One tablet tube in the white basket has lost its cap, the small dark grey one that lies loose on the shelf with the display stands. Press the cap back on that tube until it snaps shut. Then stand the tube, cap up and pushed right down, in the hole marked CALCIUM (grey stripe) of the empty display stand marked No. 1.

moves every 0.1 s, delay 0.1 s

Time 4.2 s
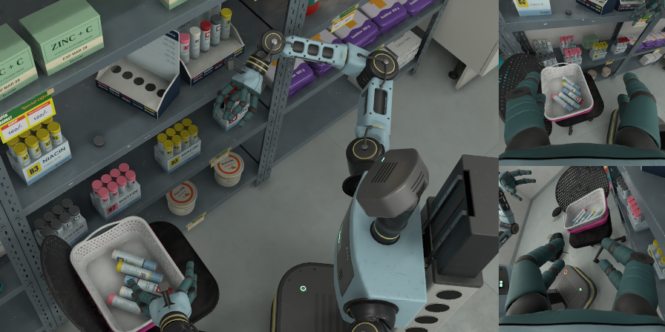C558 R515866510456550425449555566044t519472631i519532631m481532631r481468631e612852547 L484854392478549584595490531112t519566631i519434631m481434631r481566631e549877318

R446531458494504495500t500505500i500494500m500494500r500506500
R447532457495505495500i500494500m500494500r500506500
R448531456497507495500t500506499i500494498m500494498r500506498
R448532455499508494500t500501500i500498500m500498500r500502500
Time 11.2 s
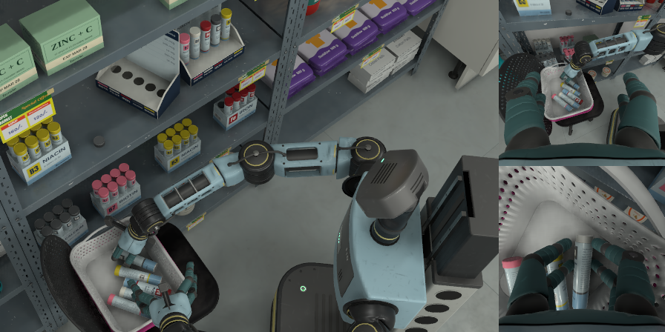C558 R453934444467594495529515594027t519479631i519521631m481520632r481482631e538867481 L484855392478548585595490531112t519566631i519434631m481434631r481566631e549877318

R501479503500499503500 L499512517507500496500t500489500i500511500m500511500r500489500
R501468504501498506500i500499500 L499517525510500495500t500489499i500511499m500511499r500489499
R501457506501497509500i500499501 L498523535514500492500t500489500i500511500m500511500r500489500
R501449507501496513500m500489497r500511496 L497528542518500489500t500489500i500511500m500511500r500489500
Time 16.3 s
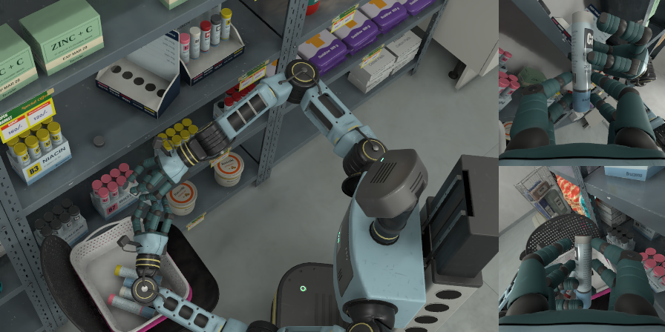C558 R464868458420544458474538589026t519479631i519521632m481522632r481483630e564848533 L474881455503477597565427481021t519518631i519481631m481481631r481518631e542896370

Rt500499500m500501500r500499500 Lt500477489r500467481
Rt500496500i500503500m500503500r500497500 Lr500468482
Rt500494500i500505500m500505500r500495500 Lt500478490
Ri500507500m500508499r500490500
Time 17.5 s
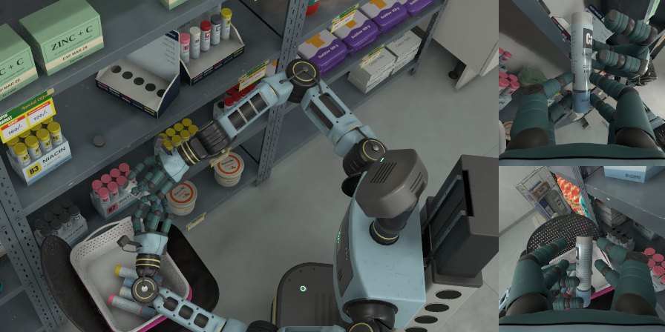C558 R465867459420544458474538589040t519472631i519528632m481528631r481472631e565848533 L474881455503477597565427481019t519517630i519481631m481482631r481516631e542896370

R506477515503503501500
R502471520505506502500
R497468525507509502500
R488468532510512503500e499484496 L501499500500500502500
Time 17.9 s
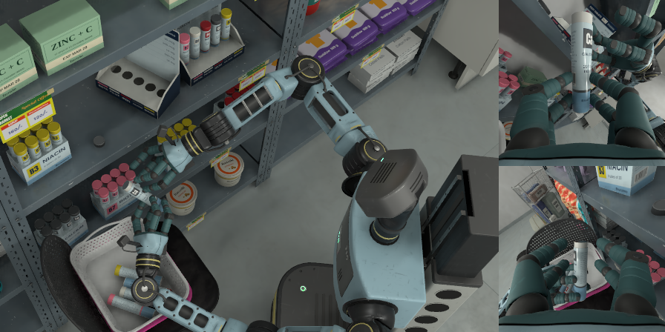C558 R466859465418544464478533592040t519472631i519528632m481528631r481472631e568846535 L474881455503477597565427481019t519517630i519481631m481482631r481516631e542896370

R480471537512515503500 L501498501499500504500
R471478541514517504500 L501496503499500508500
R465485542515517505500 L501494505498499511500
R461495541516517505500 L501492507498499516500
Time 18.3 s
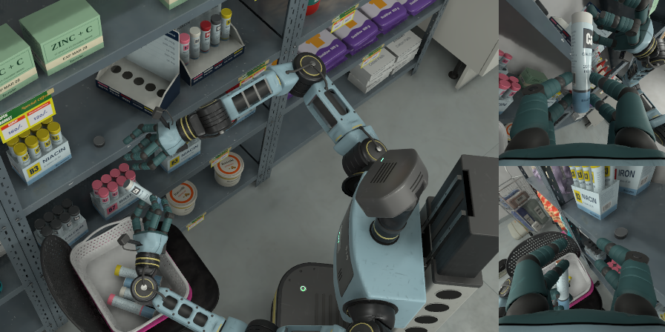C558 R458852477412544483492520598040t519472631i519528632m481528631r481472631e566841532 L474880456504479598570431482019t519517630i519481631m481482631r481516631e542894371

R459503537516516505500 L501490508498499519500
R462509530514514505500 L501488509497499522500
R466511523512511504500 L502488510497499523500
R473511515509508503500 L502487511497498524500
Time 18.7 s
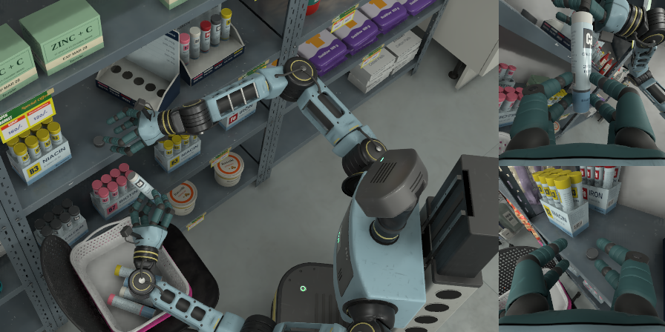C558 R446853487409542501505507600040t519472631i519528632m481528631r481472631e561841528 L474878458506482598581444485019t519517630i519481631m481482631r481516631e540891372

R481510509506506502500 L502488511497498523500
R489507504 L501489509498499520500
L502491507498499517500
R498501500 L502493505498500513500
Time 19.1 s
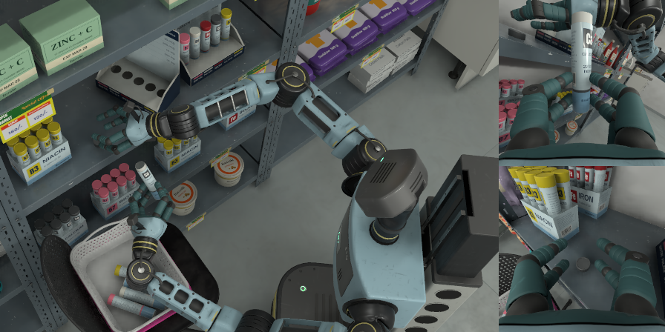C558 R440856491409539510511501599040t519472631i519528632m481528631r481472631e556842524 L474875462508488599593464488019t519517630i519481631m481482631r481516631e538888374

R500500499501500501500 L502495504499499510500
hold
hold
L501498500500500501500
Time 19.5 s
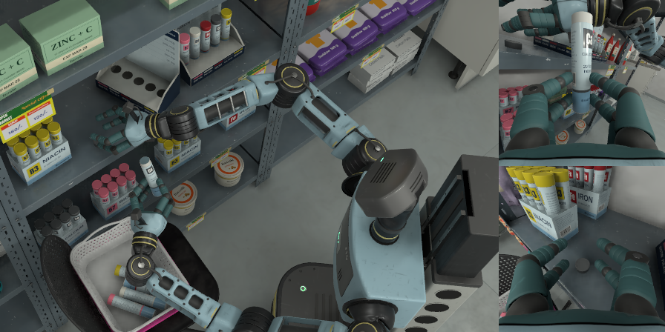C558 R440856491408539510511500599040t519472631i519528632m481528631r481472631e556842524 L474874464509490599596474489019t519517630i519481631m481482631r481516631e538886375

hold
L501499499t500479491m500535479
hold
hold
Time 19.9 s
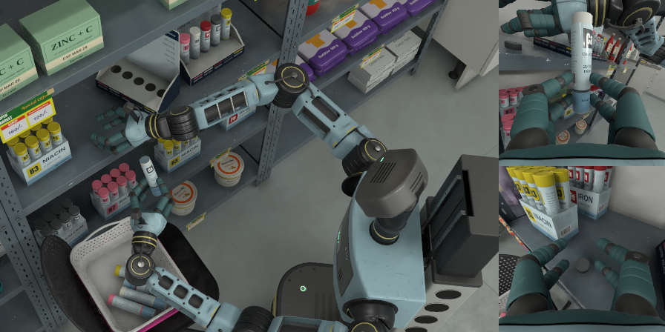C558 R440856491408538510511500599040t519472631i519528632m481528631r481472631e556842524 L474874464509490599596474489019t519517630i519481631m481482631r481517631e538885375

hold
hold
R501498499
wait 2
R499501500
R496504500
R493508501
R491511501
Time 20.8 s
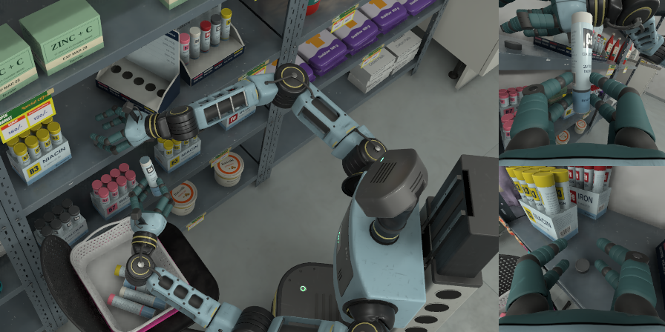C558 R439856491408538510511500599040t519472631i519528632m481528631r481472631e556842524 L474874464509490599596474489019t519517630i519481631m481482631r481517631e538885375

R491513501
R494513500
R497510499
R499507499
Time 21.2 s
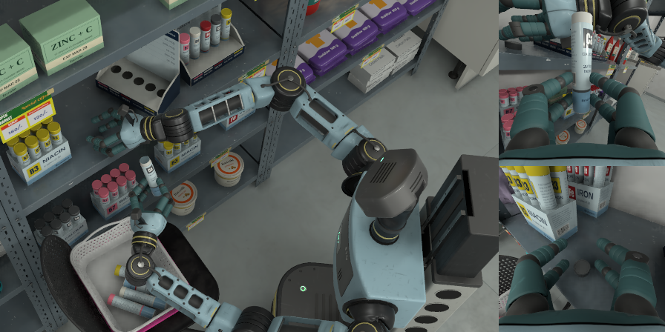C558 R436860491408539510511500599040t519472631i519528632m481528631r481472631e554844522 L474874464509490599596474489019t519517630i519481631m481482631r481517631e538885375

hold
hold
hold
hold
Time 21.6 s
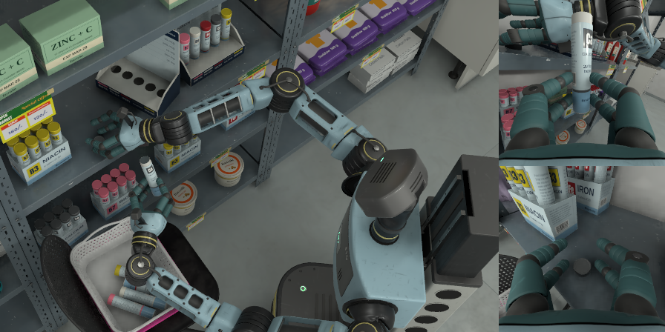C558 R436862491408538510511500599040t519472631i519528632m481528631r481472631e554845522 L474874464509490599596474489019t519517630i519481631m481482631r481517631e538885375

Rt500509500i500493500m500492500r500508500
Rt500512501i500494501m500494501r500507501
Rt500512501i500494501m500494501r500507501 Li500536479
Rt500511500i500493501m500493501r500508500
Ri500492500m500492500r500509499
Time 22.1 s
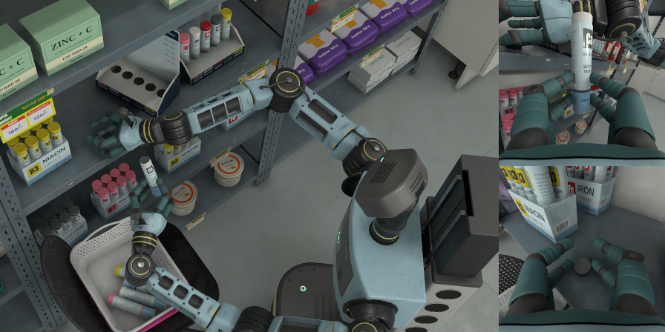C558 R436862491408538510511500599022t519484632i519522632m481522632r481479632e554845522 L474874464509490599596474489019t519517630i519482631m481482631r481517631e538885375

Ri500491499m500491499r500510498
Ri500491498m500490498r500510498
Ri500493499
hold
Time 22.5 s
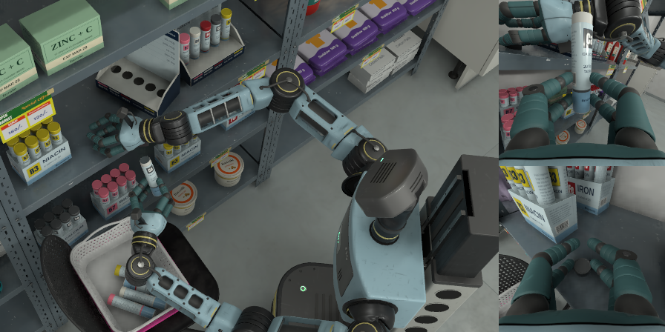C558 R436862491408538510511500599008t519490632i519514632m481521633r481480633e554845522 L474874464509490599596474489019t519517630i519482631m481482631r481517631e538885375

hold
R502494498e500493498
R505489497499500499500e501492499
R509479493499501498500
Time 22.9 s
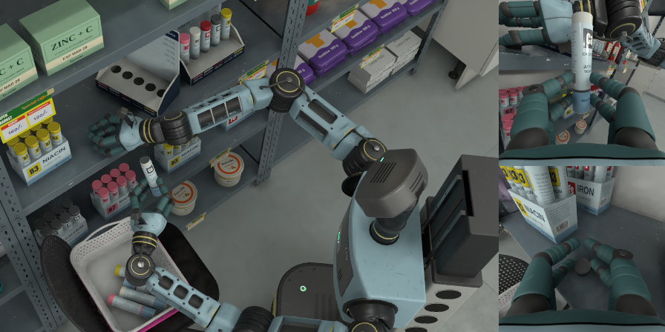C558 R436862491408539510511500599004t519490632i519510631m481521633r481480633e554844522 L474874464509490599596474489019t519517630i519482631m481482631r481517631e538885375

R514472489498503496500
R521464482497504494500
R528459476496505492500
R536458470495506490500
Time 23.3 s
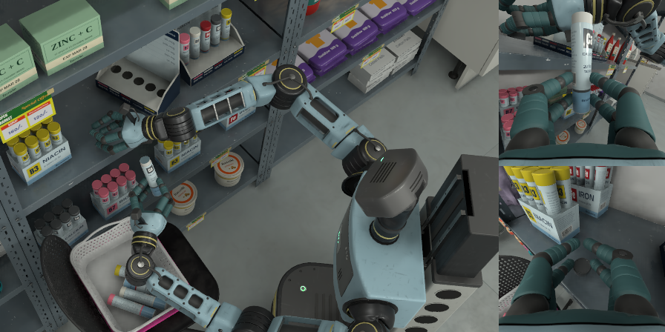C558 R439855489410542511513501599003t519490632i519509631m481521633r481480633e555840521 L474874464509490599596474489019t519517630i519482631m481482631r481517631e538885375

R542462465495507489500
R545470462495508488500
R546479463495508488500
R542489466495507490500
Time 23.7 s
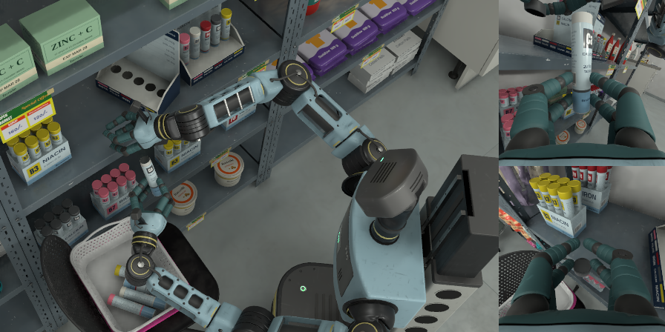C558 R451844480416552515520505598003t519490632i519509631m481521633r481480633e555833519 L474874464509490599596474489019t519517630i519482631m481482631r481517631e538885375

R536496472496506491500
R527501479497504494500
R519505486
R511505492499501497500 Lt500480492
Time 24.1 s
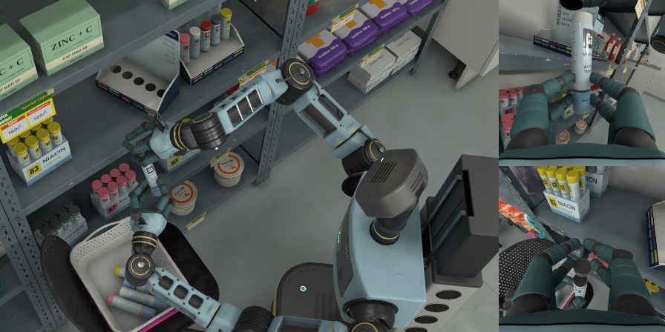C558 R464842470422561518527507596003t519490632i519509631m481521633r481480633e555828516 L474874463509490599596474489019t519517630i519482631m481482631r481517631e538885375

hold
hold
hold
hold
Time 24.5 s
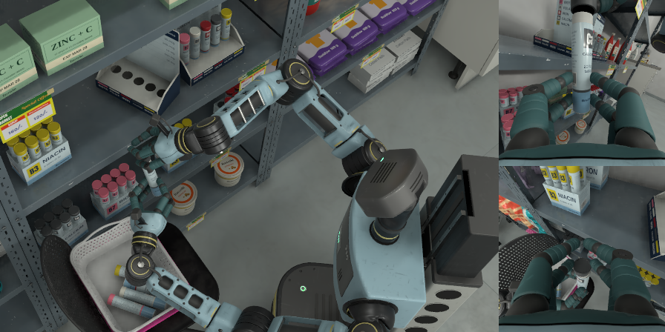C558 R465843469424562518528507596003t519490632i519509631m481521633r481480633e555828516 L474874464509490599596474489019t519517630i519482631m481482631r481517631e538885375

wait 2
R500500500498500497500
R498501501496500493500
R496502502494500490500
R496503503494500490500
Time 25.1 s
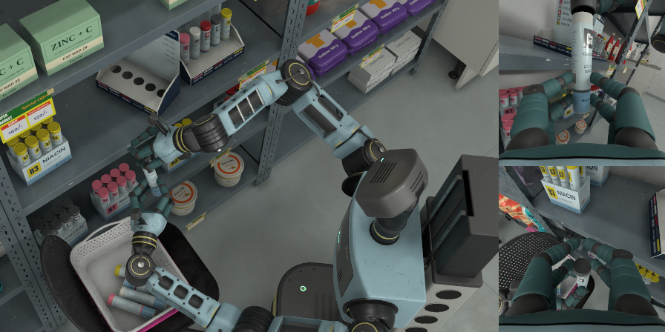C558 R465843470426566517528508596003t519490632i519509631m481521633r481480633e555828515 L474874464509490599596474489019t519517630i519482631m481482631r481517631e538885375

R497503502496500492500
R499503501
R501502499
R503500498500500500500
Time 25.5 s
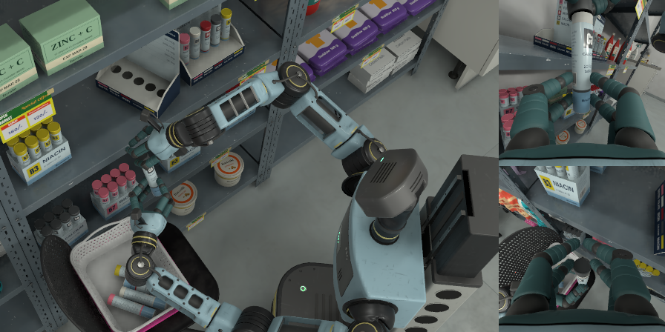C558 R464845470433573514529509595003t519490632i519509631m481521633r481480633e553829513 L474874464509490599596474489019t519517630i519482631m481482631r481517631e538885375

R504500498500500501500
R505499498501500503500
R505499498502500506500
R505500498503501509500e506499508
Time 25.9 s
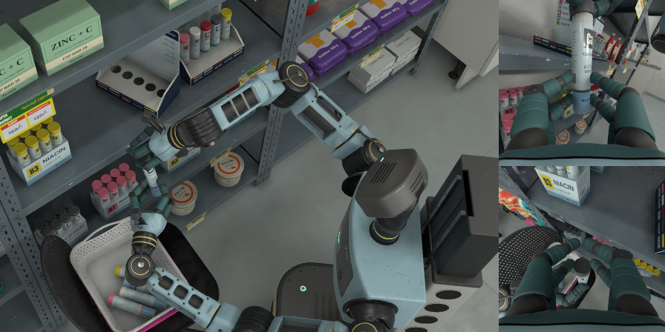C558 R465845470431571514529510595003t519490632i519509631m481521633r481480633e554829514 L474874463509490599596474489019t519517630i519482631m481482631r481517631e538885375

R504501498503501511500
R504501498504501511500
R503502499
hold
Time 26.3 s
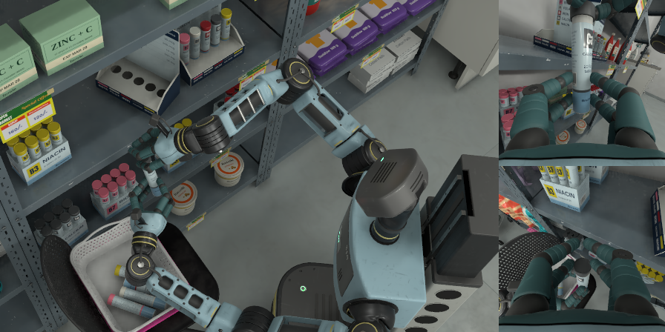C558 R466845470424563517529510595003t519490632i519509631m481521633r481480633e555829516 L474874463509490599596474489019t519517630i519482631m481482631r481517631e538885375

R502501499
R502500499500500501500
hold
hold
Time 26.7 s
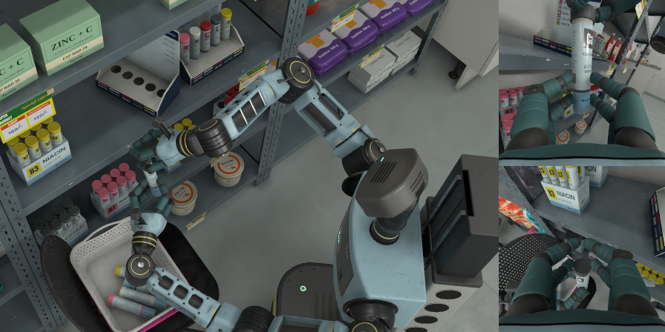C558 R466846469423561517529510595003t519490632i519509631m481521633r481480633e556829517 L474874464509490599596474489019t519517630i519482631m481482631r481517631e538885375

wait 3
R501501499
R502503498501500502500
R504507498502501506500
R506511497504501511500
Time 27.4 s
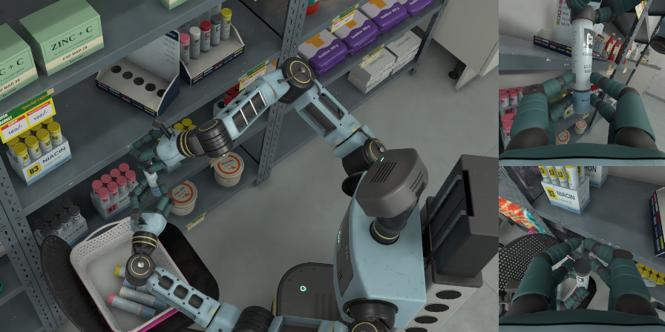C558 R466846469422561517529510595003t519490632i519509631m481521633r481480633e556829518 L474874464509490599596474489019t519517630i519482631m481482631r481517631e538885375

R508514496506502516500
R509517495507502520500
R509517494506502519500
R509517494505501516500
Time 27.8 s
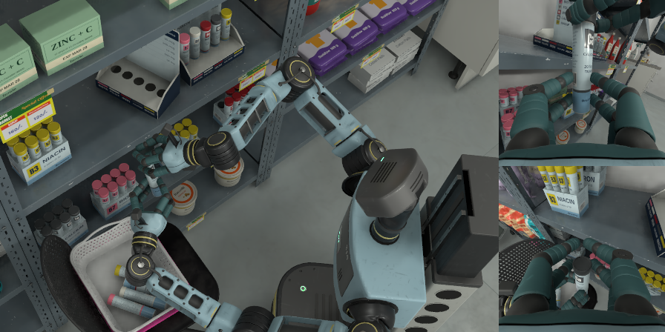C558 R467849469415548522529509595003t519490632i519509631m481519633r481482633e557831520 L474874463509491599596474489019t519518631i519482631m481482631r481517631e538885375

R508515494
R507515495
R506514496
R506514496
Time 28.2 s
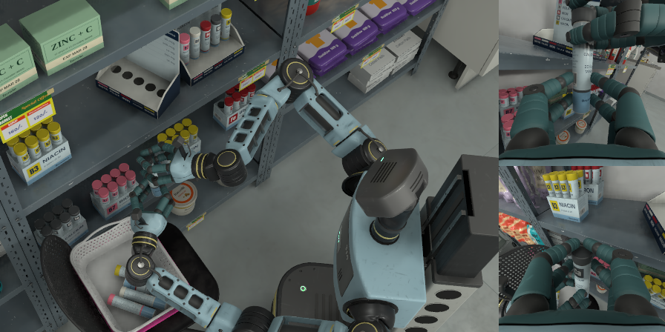C558 R469854468409534524529510595003t519490632i519510631m481519633r481482633e556834521 L474874463509491599596475488019t518518631i519482631m481482631r481517631e538885375

R506514496t499501499
R505514496i500500499 Lt500476489i500533481m500534481r500467481
R505512496
Rt498501499
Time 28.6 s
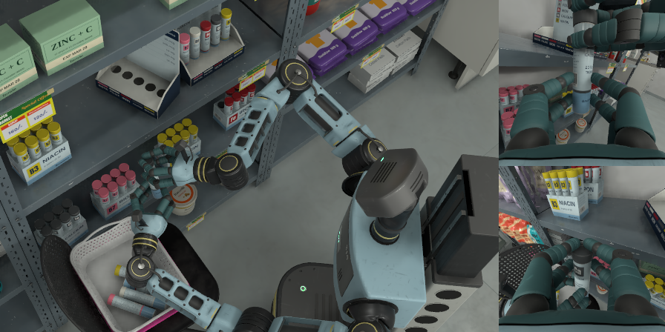C558 R470856468409533524529510595003t519491631i519510631m481519633r481482633e556835521 L474876463510491599596475488019t518518631i519483631m481482631r481517631e538886375

R504507497t497501499i500499499
R503504498
R501498499
R500493500
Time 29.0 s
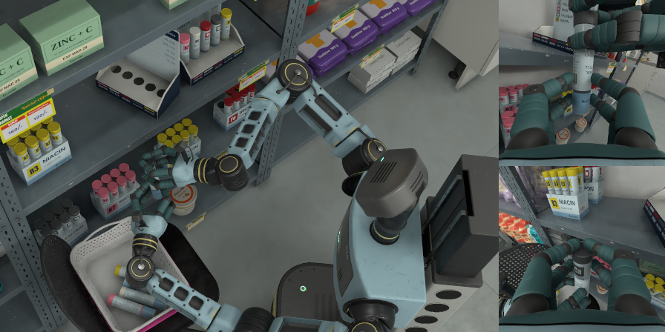C558 R470856467409533524529510595003t518491630i519510630m481519633r481482633e556835521 L474876463510491599596475488019t518518631i519483631m481482631r481516631e538886375

R500491500t500500501i500500501
R500491500t501500502
Ri500499502
R500495499500500500500
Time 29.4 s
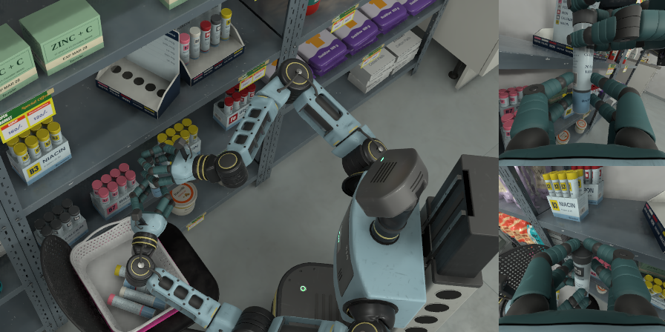C558 R470854468409534524529510595003t519491631i519510631m481519633r481482633e557834521 L474874463509490599596475488019t518518631i519483631m481482631r481517631e538885375

R501497499
Rt500499499i500499500
hold
hold
hold
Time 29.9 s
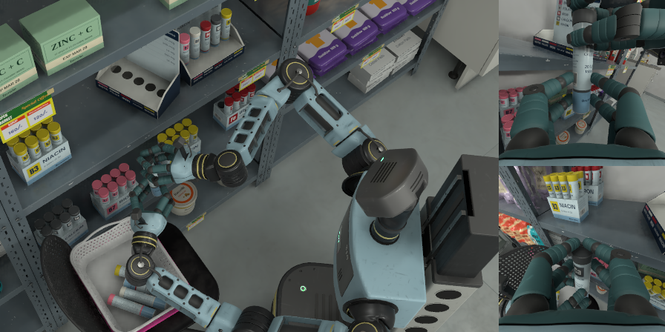C558 R469853468409534524529510595003t519490631i519509632m481519633r481482633e557834521 L474873463509490599596475489019t518518631i519483631m481482631r481517631e538885375

hold
Lt500488496i500518493m500519493r500482493
Lt500501500i500501500m500499500r500501500
Rt499501500i500502499 Lt500502500i500498500m500498500r500502500
Rt498502500i500505499 Lt500504500i500496500m500496500r500504500
Lt500509500i500489500m500490500r500510500
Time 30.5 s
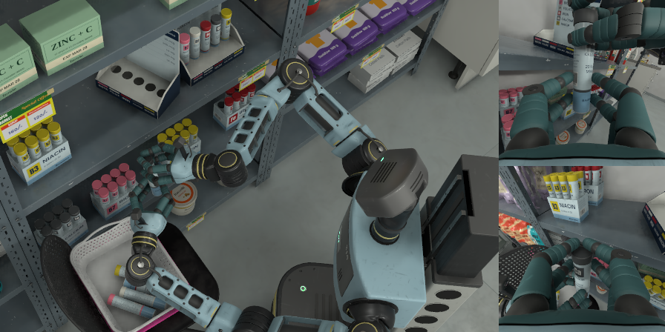C558 R469853468409534524529510595003t519491631i519510631m481519633r481483633e557834521 L474874463509490599596474489025t518521631i519480631m481479631r481520631e538885375

Ri500505499 Lt500521499i500480499m500480499r500521499
Ri500502500 Lt500518500i500483500m500484500r500518500
Rt500500499i500498500 Lt500510500r500511500
Lt500501500m500496500
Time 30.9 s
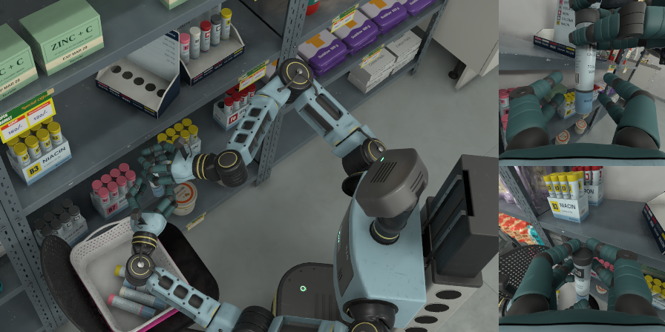C558 R469853468409534524529510595006t518491631i519513631m481519633r481483633e557834521 L474874464509490599596474489060t518540631i519464631m481463631r481537631e538885375

hold
hold
R501499501 L501499498
R500498504e503497501 L501499496
R499496510500501500500 L501500492
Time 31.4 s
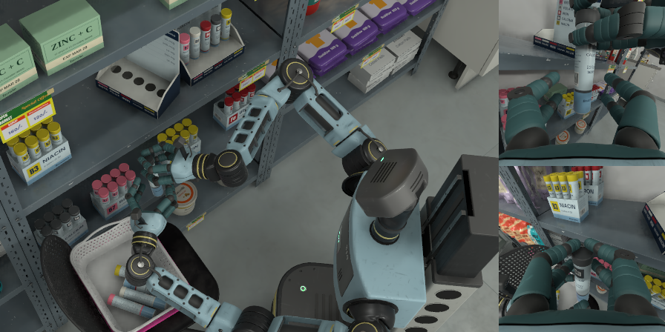C558 R469853468409534524529510595004t518491630i519511631m481519633r481483633e557834521 L474874463509490599596474489062t518539631i519461631m481461631r481538631e538885375

R496493517501504500500 L500500488
R491490524501507500500 L500501483
R486486530502510500500 L499501479
R481482535502514500500 L498502476
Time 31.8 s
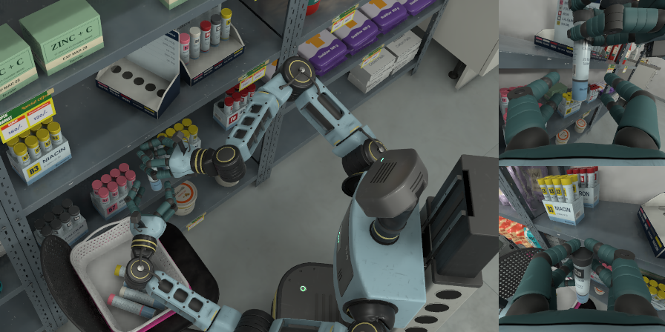C558 R468852472410534527532509594004t518491630i519511631m481519633r481483633e558833522 L474874461509490599596474489062t518539631i519461631m481461631r481538631e538886373

R478477539503518500500 L498501476
R476474542503521500500 L498501477
R478472544503523500500 L499500481
R483470547504524500500 L500500485
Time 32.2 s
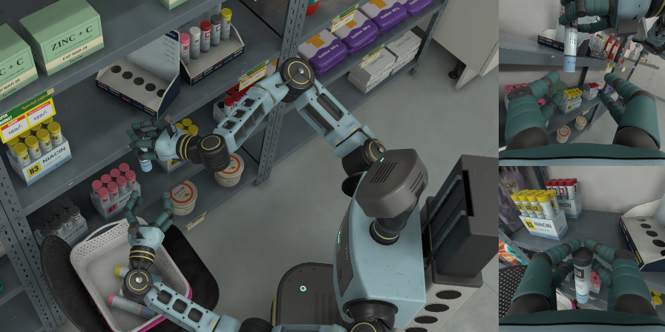C558 R461846484416534542547507588004t518491630i519511631m481519633r481483633e556832519 L473875454509490599596474489062t518539631i519461631m481461631r481538631e538888369

R491470549504525500500 L501500490
R499471551504525500500 L501500494
R507473552504525500500
R514476554503525500500
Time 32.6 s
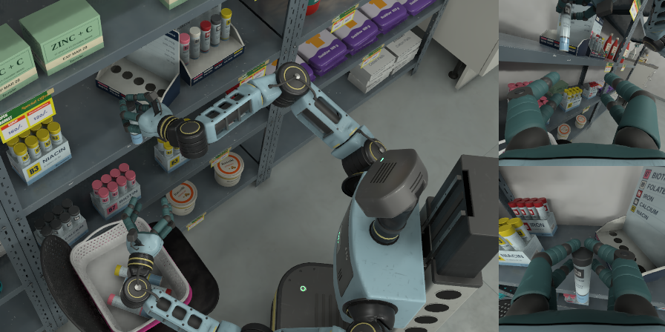C558 R456837500430532564568504573004t518491630i519511631m481519633r481483633e553829514 L473875450509490599596474489062t518539631i519461631m481461631r481538631e538889367

R519479553503524500500
R522484552503524500500
R521488548503522500500
R518493543503519500500
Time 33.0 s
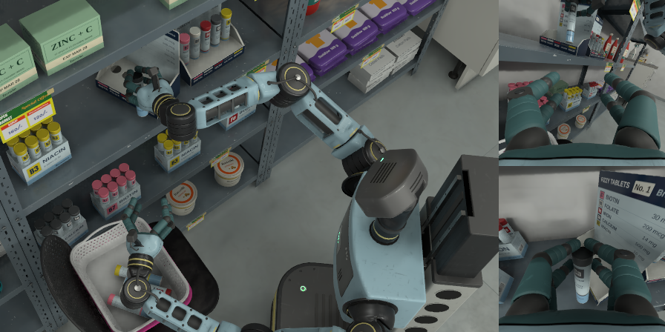C558 R462830519451530582586501551004t518491630i519511631m481519633r481483633e554827512 L473875450509490599596474489062t518539631i519461631m481461631r481538631e538889366

R514496534502515500500
R509498526502511500500
R506499516501507500500
hold
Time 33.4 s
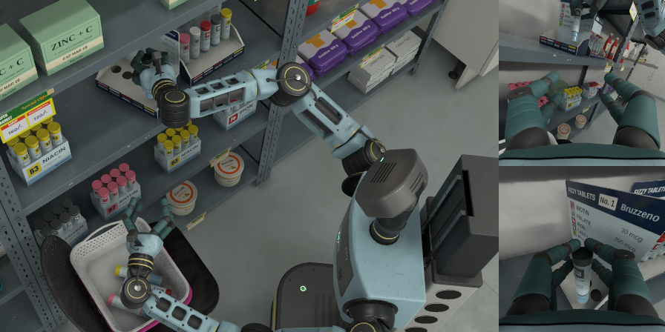C558 R466829530465528589593500537004t518491630i519511631m481519633r481483633e554827513 L473875450509490599596474489062t518539631i519461631m481461631r481538631e538889367

R502499503
hold
hold
hold
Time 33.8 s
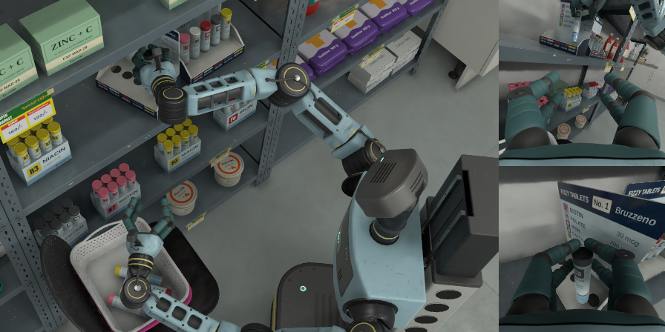C558 R466829531466528590594500535004t518491630i519511631m481519633r481483633e553828513 L473875450509490599596474489062t518539631i519461631m481461631r481538631e538889367

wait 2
R500501506497500499500
R498504513495501498500
R496506518495501498500
R496508518
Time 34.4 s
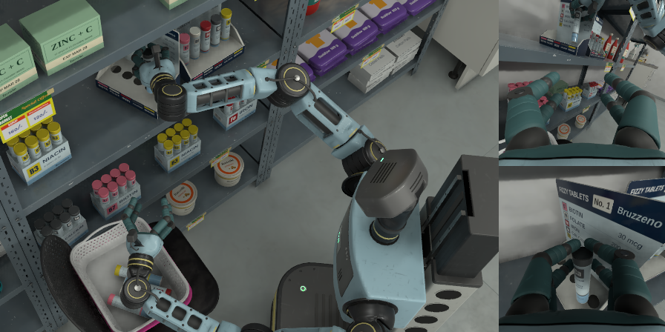C558 R465830534467531589594500534004t518491630i519511631m481519633r481483633e553828513 L473875450509490599596474489062t518539631i519461631m481461631r481538631e538889367

R496508514
R498507509
R499504505
R500503503
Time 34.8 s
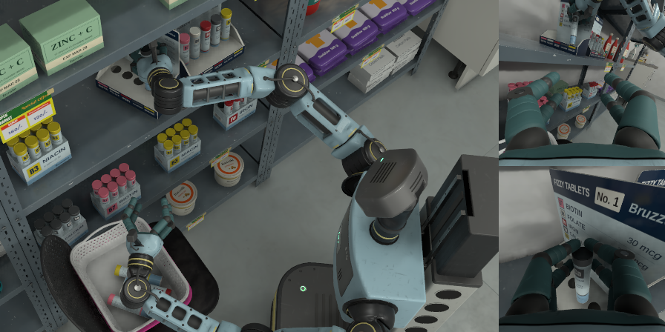C558 R464833538468533589594500534004t518491630i519511631m481519633r481483633e553829513 L473875450509490599596474489062t518539631i519461631m481461631r481538631e538889367

R500501503
R500501503
R500501502501500500500
R501502499502500500500
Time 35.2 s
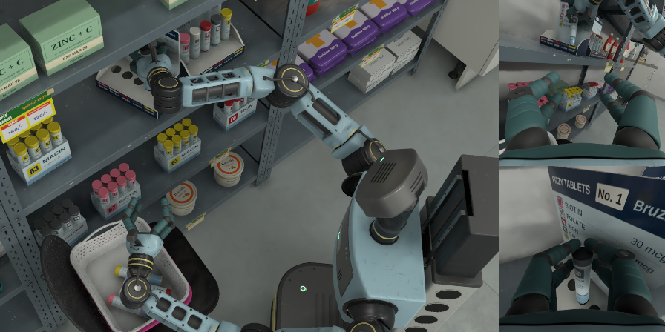C558 R463834539468533589594500534004t518491630i519511631m481519633r481483633e553830513 L473875450509490599596474489062t518539631i519461631m481461631r481538631e538889367

R503503495504500501500
R504504492506499502500t501499501i500499500
R504503492t502499501
R503502495504500502500t502498502
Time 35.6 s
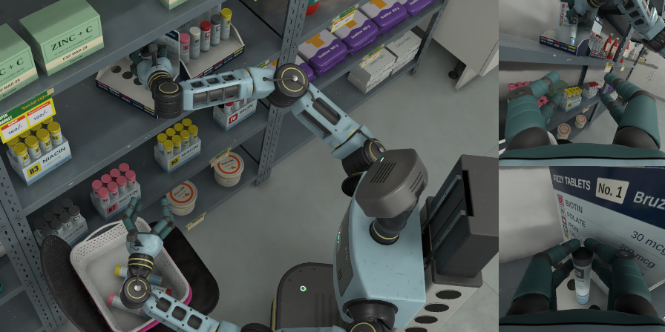C558 R464835538467529590594499535004t518491631i519511631m481518633r481483633e553830514 L473875450509490599596474489062t518539631i519461631m481461631r481538631e538889367

Rt501499501
hold
R501499499500500500500t499501499
hold
